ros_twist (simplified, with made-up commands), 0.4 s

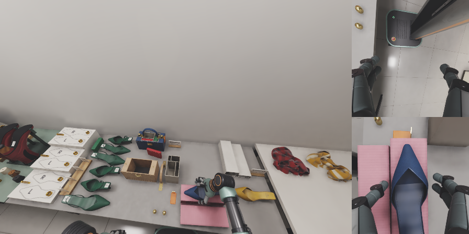R 345 -141 105, 7 37 -93, 100 -2 6, 88, tips 0 -53 146, 12 52 147, -12 52 147. L 90 242 206, -21 -20 -96, -98 0 21, 120, tips 0 69 146, 12 -68 146, -12 -68 147. Base. Head 0 43. Camera 133 1 925, 73 0 -68, 0 -100 0

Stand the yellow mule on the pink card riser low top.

right_twist: {linear: {x: -0.010, y: -0.064, z: 0.129}, angular: {x: 0.00, y: 0.00, z: -0.02}}
right_gripper: {position: 0.088}
right_thumb: {thumb_x: 0.000, thumb_y: 0.000, thumb_z: 0.000}
right_index: {index_x: 0.000, index_y: 0.000, index_z: 0.000}
right_middle: {middle_x: 0.000, middle_y: 0.000, middle_z: 0.000}
left_twist: {linear: {x: 0.000, y: 0.000, z: 0.000}, angular: {x: 0.00, y: 0.00, z: 0.00}}
left_gripper: {position: 0.120}
left_thumb: {thumb_x: 0.000, thumb_y: 0.000, thumb_z: 0.000}
left_index: {index_x: 0.000, index_y: 0.000, index_z: 0.000}
left_middle: {middle_x: 0.000, middle_y: 0.000, middle_z: 0.000}
cmd_vel: {linear: {x: 0.000, y: 0.000}, angular: {z: 0.000}}
head: {pan: 0.00, tilt: 0.00}
